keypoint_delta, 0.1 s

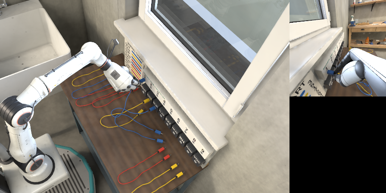R 31 1060 795, 54 77 33, 52 0 -86, 0, tips 19 54 176, 23 77 179, 9 62 91, -14 58 82, -31 58 74. Base. Camera 1248, 5 83 55, 100 -7 0

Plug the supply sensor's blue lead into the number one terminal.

R497499498498499505503499498t503511496i502486495m500502498r500502498l500500499 B500500500
